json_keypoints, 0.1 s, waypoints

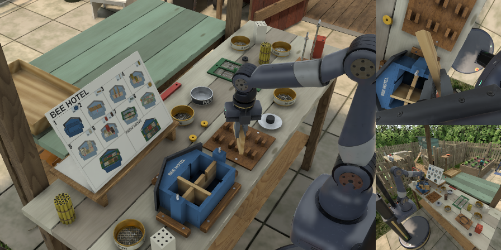R 423 26 190, 0 0 -100, -79 -61 0, 11. Base. Camera 36 963 1139, 39 -62 -67, -85 -53 0
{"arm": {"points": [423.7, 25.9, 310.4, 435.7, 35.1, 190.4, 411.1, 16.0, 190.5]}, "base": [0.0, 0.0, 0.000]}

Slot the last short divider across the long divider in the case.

{"arm": {"points": [429.6, 58.6, 329.5, 437.3, 68.5, 209.4, 420.8, 48.1, 209.6]}}
